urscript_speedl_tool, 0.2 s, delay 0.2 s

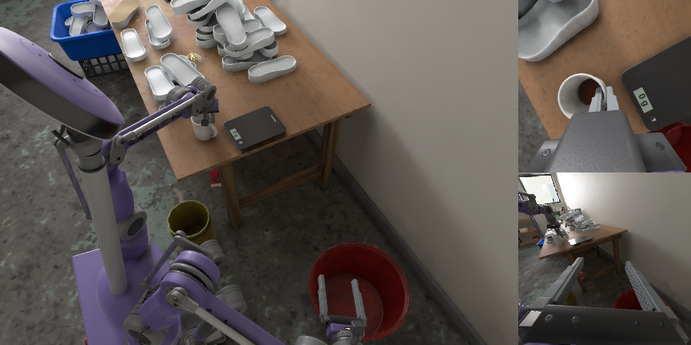R 167 945 336, 2 16 99, 97 24 -6, 80. L -232 1039 1029, -5 94 33, 100 2 8, 7. Camera 1775, -3 80 59, 100 4 0

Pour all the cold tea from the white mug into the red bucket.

speedl(in_tool([0.000, 0.000, 0.000, 0.00, 0.00, 0.00]), a=5) # right
rq_move(0) # right
speedl(in_tool([-0.035, 0.066, -0.153, -0.06, -0.01, 0.10]), a=5) # left
rq_move(255) # left
